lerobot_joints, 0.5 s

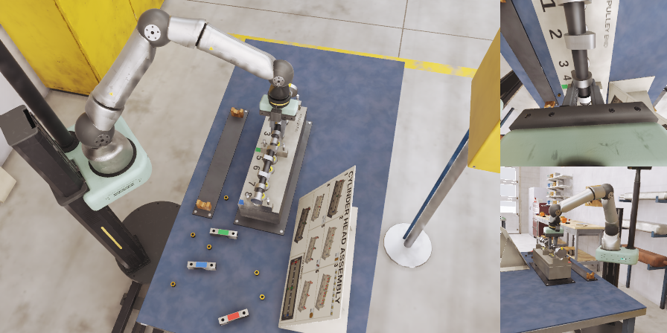R joints -1 43 -43 86 18 64 97, 524 -290 169, -15 -13 -98, 65 -76 0, 21. Torso joints 575. Base. Camera 64 -971 1347, 23 46 -86, 83 -55 -7
{"j1.pos": -1.0, "j2.pos": 42.8, "j3.pos": -43.0, "j4.pos": 86.0, "j5.pos": 18.3, "j6.pos": 64.4, "j7.pos": 96.6, "grip.pos": 19, "t1.pos": 575.3, "forward.pos": 0.0, "left.pos": 0.0, "turn_left.pos": 0.0}

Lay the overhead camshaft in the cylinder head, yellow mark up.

{"j1.pos": -2.4, "j2.pos": 43.3, "j3.pos": -43.3, "j4.pos": 89.2, "j5.pos": 18.2, "j6.pos": 59.3, "j7.pos": 97.4, "grip.pos": 0, "t1.pos": 575.8, "forward.pos": 0.0, "left.pos": 0.0, "turn_left.pos": 0.0}
